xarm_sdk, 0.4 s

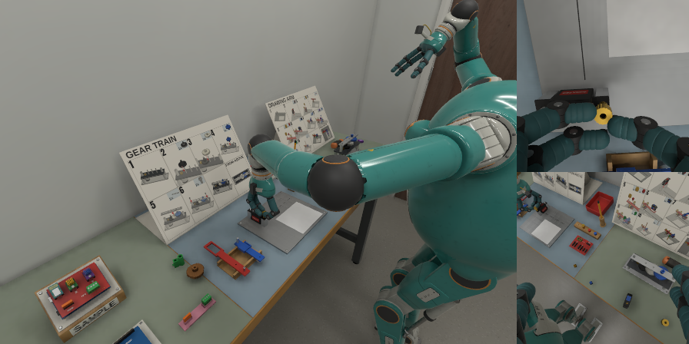R 286 -199 407, 45 44 -78, 61 -79 -9, 126, tips 0 -75 146, 12 74 147, -12 74 147. L 446 409 52, -1 -1 -100, -99 11 1, 3, tips 0 13 130, 12 -13 131, -12 -1 127. Base. Camera 31 897 589, 57 -64 -51, -76 -65 -2
right.set_servo_cartesian([286.2, -198.5, 407.0, -173.2, -38.4, 33.3])
right.set_gripper_position(850)
right.move_thumb(0.0, -74.9, 145.6)
right.move_index(11.5, 73.6, 146.7)
right.move_middle(-11.5, 73.6, 146.7)
left.set_servo_cartesian([446.4, 409.3, 52.3, 179.7, -0.4, -96.2])
left.set_gripper_position(20)
left.move_thumb(0.0, 12.6, 129.9)
left.move_index(11.5, -13.4, 130.9)
left.move_middle(-11.5, -1.4, 127.3)
base.move(0.0, 0.0, 0.0)

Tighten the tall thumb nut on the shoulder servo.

right.set_servo_cartesian([286.4, -198.8, 407.0, -173.2, -38.4, 33.3])
left.set_servo_cartesian([442.1, 406.4, 52.3, 179.6, 0.1, -43.1])
left.set_gripper_position(100)
left.move_thumb(0.0, 19.1, 130.0)
left.move_index(11.5, -20.1, 130.8)
left.move_middle(-11.5, -11.1, 128.3)
